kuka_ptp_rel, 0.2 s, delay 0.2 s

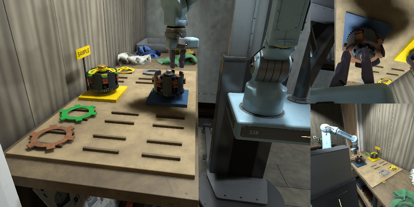R joints 5 31 -87 123 17 71 21, 183 -345 159, 0 -2 -100, 48 -88 1, 23. Torso joints 425. Base. Camera 919 -283 343, -90 -15 -41, -17 99 0

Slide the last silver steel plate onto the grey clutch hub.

PTP_REL {A1 10.37, A2 -0.25, A3 3.75, A4 0.58, A5 3.08, A6 1.03, A7 -6.87}
SET_torso({t1 1.3})
